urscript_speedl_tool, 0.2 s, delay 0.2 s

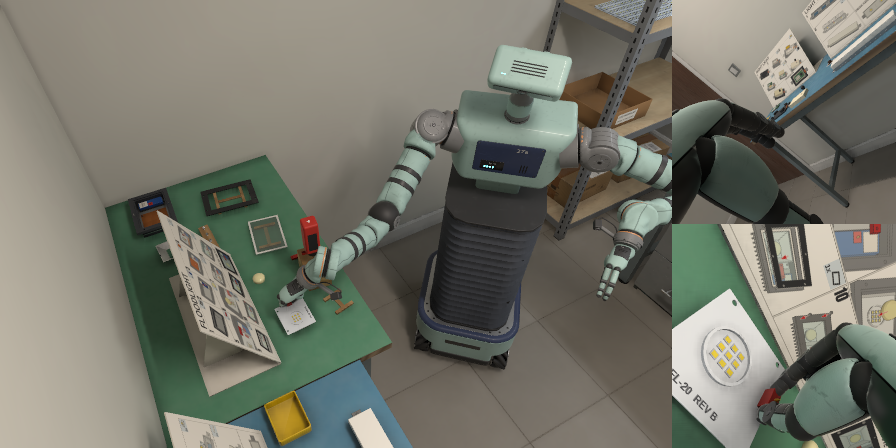R -174 1124 810, -17 93 33, -89 0 -45, 2, tips 12 29 104, 13 51 105, 6 37 54. L 625 1030 764, -24 89 -39, 46 46 76, 81, tips 13 10 103, 18 -89 104, 3 -89 105. Base. Camera 1165, -3 71 70, 100 4 0

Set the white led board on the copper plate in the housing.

speedl(in_tool([-0.002, -0.001, -0.002, 0.00, 0.00, 0.00]), a=5) # right
rq_move(255) # right
set_thumb([0.000, 0.000, 0.000]) # right
set_index([0.000, 0.000, 0.000]) # right
set_middle([0.000, 0.005, -0.003]) # right
speedl(in_tool([0.000, 0.000, 0.000, 0.00, 0.00, 0.00]), a=5) # left
rq_move(0) # left
set_thumb([0.000, 0.000, 0.000]) # left
set_index([0.000, 0.000, 0.000]) # left
set_middle([0.000, 0.000, 0.000]) # left
set_base([0.000, 0.000, 0.00])
